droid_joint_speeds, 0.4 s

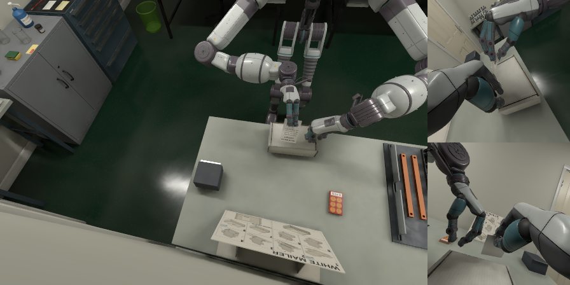R joints 71 42 -78 128 -29 -75 96, 681 -22 182, 73 20 -65, 67 -8 73, 0, tips 21 48 153, 29 63 154, 6 68 154. L joints 85 42 -64 96 90 -69 -35, 713 93 135, -1 3 -100, -16 99 3, 8, tips 21 -44 153, 30 -72 155, 6 -72 154. Torso joints 483. Base. Camera 1292 -138 1094, -43 -21 -88, -24 96 -12

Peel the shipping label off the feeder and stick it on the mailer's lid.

[-0.16, 0.06, -0.03, -0.07, -0.23, 0.16, 0.32, 1.00, 0.000, 0.000, 0.000, 0.000, 0.000, 0.000, 0.000, 0.000, 0.000, 0.05, -0.10, -0.06, -0.06, -0.08, -0.08, 0.06, 0.93, 0.000, 0.000, 0.000, 0.000, 0.000, 0.000, 0.000, 0.000, 0.000, 0.001, 0.000, -0.001, 0.001]
